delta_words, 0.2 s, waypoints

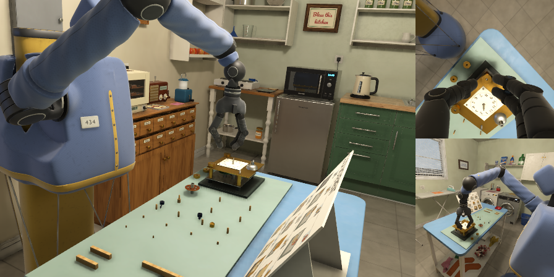R 99 340 1192, -1 100 0, 97 1 23, 30, tips 0 -27 177, 15 25 178, -15 26 179. Base. Camera 472, 2 26 96, 100 -8 0

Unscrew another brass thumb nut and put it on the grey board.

R right 3 cw 2 open 1t500500500i500500500m500500500 B500500500
